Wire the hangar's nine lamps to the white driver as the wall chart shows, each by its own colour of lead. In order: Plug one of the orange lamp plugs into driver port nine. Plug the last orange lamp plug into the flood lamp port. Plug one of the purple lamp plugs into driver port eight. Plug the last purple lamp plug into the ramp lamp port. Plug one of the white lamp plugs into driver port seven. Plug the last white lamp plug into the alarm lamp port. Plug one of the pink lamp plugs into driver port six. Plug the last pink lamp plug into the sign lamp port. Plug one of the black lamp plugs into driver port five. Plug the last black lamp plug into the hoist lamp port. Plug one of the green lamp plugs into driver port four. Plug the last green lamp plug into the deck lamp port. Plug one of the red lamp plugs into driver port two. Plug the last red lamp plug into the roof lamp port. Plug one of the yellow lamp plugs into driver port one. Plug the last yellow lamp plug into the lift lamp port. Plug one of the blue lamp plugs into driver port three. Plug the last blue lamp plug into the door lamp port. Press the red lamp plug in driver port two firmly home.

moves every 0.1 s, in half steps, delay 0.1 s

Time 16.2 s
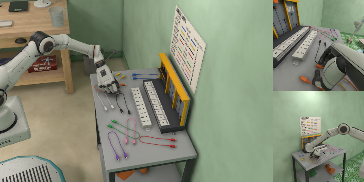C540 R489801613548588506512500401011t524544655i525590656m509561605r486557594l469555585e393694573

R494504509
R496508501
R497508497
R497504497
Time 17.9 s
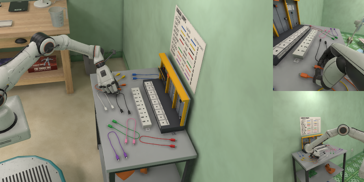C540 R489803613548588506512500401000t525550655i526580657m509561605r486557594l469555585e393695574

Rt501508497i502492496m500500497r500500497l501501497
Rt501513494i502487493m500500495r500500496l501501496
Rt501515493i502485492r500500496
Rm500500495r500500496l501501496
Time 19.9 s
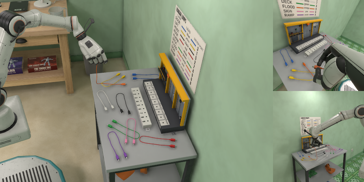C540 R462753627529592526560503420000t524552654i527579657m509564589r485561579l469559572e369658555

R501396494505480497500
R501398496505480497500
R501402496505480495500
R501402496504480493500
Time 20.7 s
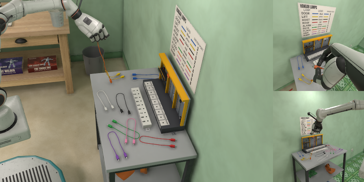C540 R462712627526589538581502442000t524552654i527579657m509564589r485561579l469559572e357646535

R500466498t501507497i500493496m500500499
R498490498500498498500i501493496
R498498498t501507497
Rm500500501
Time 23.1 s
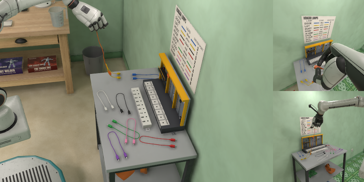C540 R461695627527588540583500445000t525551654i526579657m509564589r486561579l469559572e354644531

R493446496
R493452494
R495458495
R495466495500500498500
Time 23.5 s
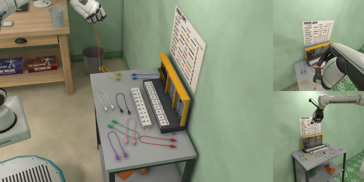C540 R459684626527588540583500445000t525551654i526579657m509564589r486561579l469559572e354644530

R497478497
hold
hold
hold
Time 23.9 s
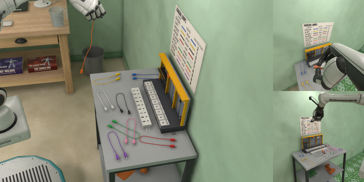C540 R459680626527587540583499445000t525551654i526579657m509564589r486561579l469559572e354644531

hold
hold
hold
hold
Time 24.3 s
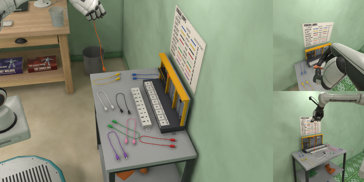C540 R459680626527587540583499445000t525551654i526579657m509564589r486561579l469559572e354644531

hold
hold
hold
hold
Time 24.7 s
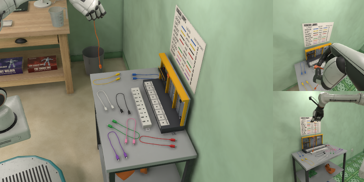C540 R459680626527587540583499445000t525551654i526579657m509564589r486561579l469559572e354644531

hold
hold
hold
hold
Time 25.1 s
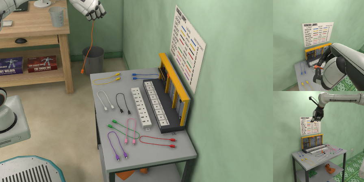C540 R459680626527587540583499445000t525551654i526579657m509564589r486561579l469559572e354644530

hold
hold
hold
hold
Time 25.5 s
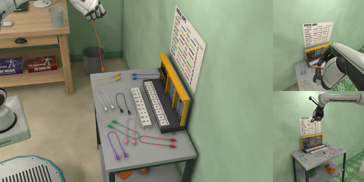C540 R459680626527587540583499445000t525551654i526579657m509564589r486561579l469559572e354644530

hold
hold
hold
hold
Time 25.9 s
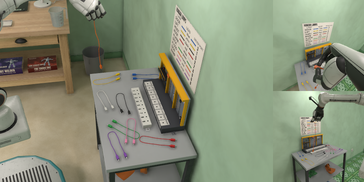C540 R459680626527587540583499445000t525551654i526579657m509564589r486561579l469559572e354644531

hold
hold
hold
hold
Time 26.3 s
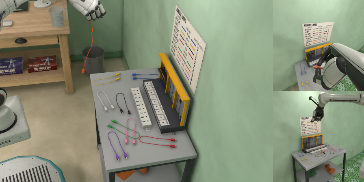C540 R459680626527587540583499445000t525551654i526579657m509564589r486561579l469559572e354644531

hold
hold
hold
hold
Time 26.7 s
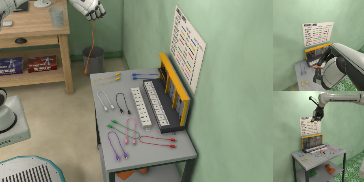C540 R459680626527587540583499445000t525551654i526579657m509564589r486561579l469559572e354644531

hold
hold
hold
hold
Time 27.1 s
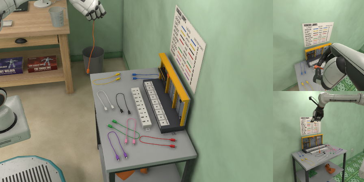C540 R459680626527587540583499445000t525551654i526579657m509564589r486561579l469559572e354644531

hold
hold
hold
hold
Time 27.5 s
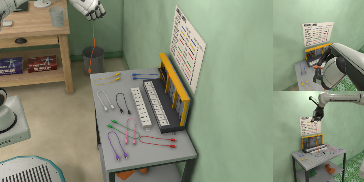C540 R459680626527587540583499445000t525551654i526579657m509564589r486561579l469559572e354644531

hold
hold
hold
hold
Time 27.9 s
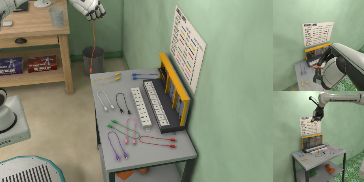C540 R459680626527587540583499445000t525551654i526579657m509564589r486561579l469559572e354644531

hold
hold
hold
hold
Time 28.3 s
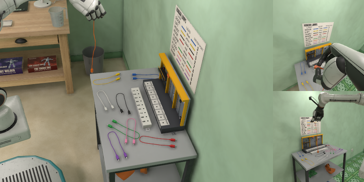C540 R459680626527587540583499445000t525551654i526579657m509564589r486561579l469559572e354644531

hold
hold
hold
hold
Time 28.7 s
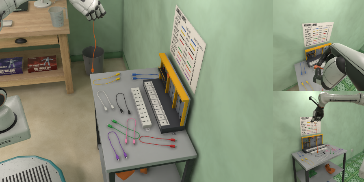C540 R459680626527587540583499445000t525551654i526579657m509564589r486561579l469559572e354644531

hold
hold
hold
hold
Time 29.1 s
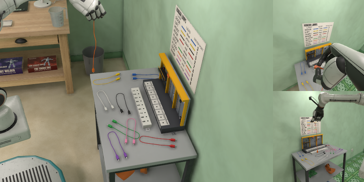C540 R459680626527587540583499445000t525551654i526579657m509564589r486561579l469559572e354644531

hold
hold
hold
hold
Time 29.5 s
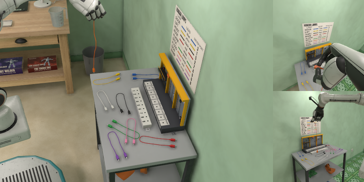C540 R459680626527587540583499445000t525551654i526579657m509564589r486561579l469559572e354644531

hold
hold
hold
hold
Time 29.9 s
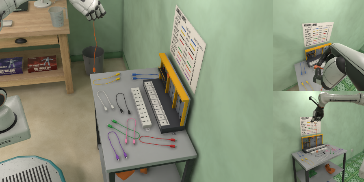C540 R459680626527587540583499445000t525551654i526579657m509564589r486561579l469559572e354644531

hold
hold
hold
hold
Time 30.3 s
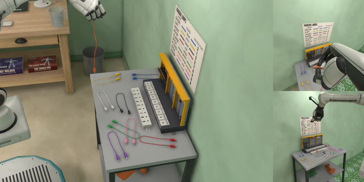C540 R459680626527587540583499445000t525551654i526579657m509564589r486561579l469559572e354644531

hold
hold
R504508472496502501500
R508518451491504502500
R508520444485498495500
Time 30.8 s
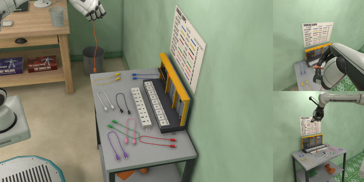C540 R459681624527588538583499444000t525551654i526579657m509564589r486561579l469559572e354644530

R507520448478492487500t501508497i502492496
R506520452475490482500t501510496i502490495
R506520454471490482500t501511495i502489494
R506518454471488482500t502513494i502488493
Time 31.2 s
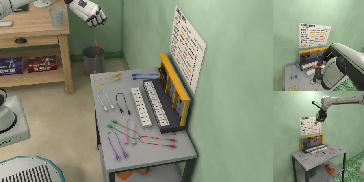C540 R462687612534591525585482450000t525551654i527579657m509564589r486561579l469559572e349642523

R506518454471486482500t502514493i502486492
R506518454471488482500
R505518456473488484500
R505520456472486486500t502515493
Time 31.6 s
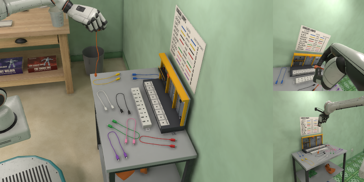C540 R464691601545589508585461466000t524551654i526579657m509564589r486561579l469559572e345641517

R508520453472486486500
R508520453472486486500
R506520454470486486500
R506520454470486486500
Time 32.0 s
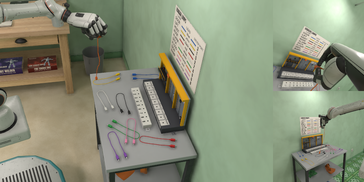C540 R466695591553584495583446486000t524551654i526579657m509564589r486561579l469559572e341640512

R508520455472486488500
R508520453470486487500
R506520452470486489500
R506520454471488490500
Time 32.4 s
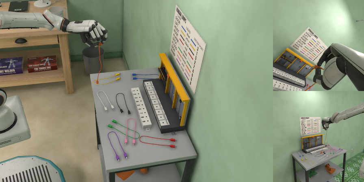C540 R468700580562576482578438508000t524551654i526579657m509564589r486561579l469559572e338641508

R506522454471488492500
R506526454469486491500
R505526456469486493500
R502528460468486495500
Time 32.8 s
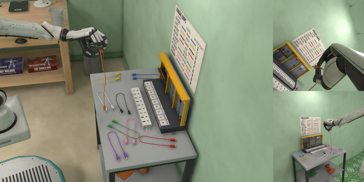C540 R470705570569566472572438531000t524551654i526579657m509564589r486561579l469559572e334641505

R502532462468486495500
R502536464468486497500
R501538465469486500500
R504540470469486500500
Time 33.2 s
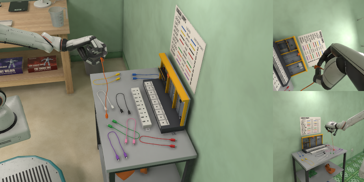C540 R471711562574556464566447553000t524551654i526579657m509564589r486561579l469559572e332641504

R507542477469486502500
R510544484469486504500
R513544486471484502500
R519548490471484504500
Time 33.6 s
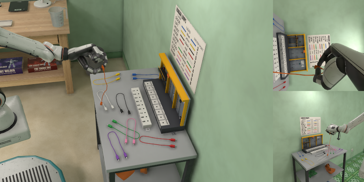C540 R472719557577549460561461569000t524551654i526579657m509564589r486561579l469559572e333641505

R524556491472486508500
R541564488479496510500
R555572483487504512500
R567576482493508513500
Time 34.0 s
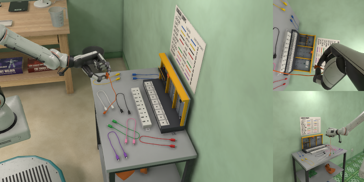C540 R479731555579544457556480580000t524551654i526579657m509564589r486561579l469559572e342640512

R572570480496510509500
R576564479498510508500
R578556478499510506500
R583550477500510502500
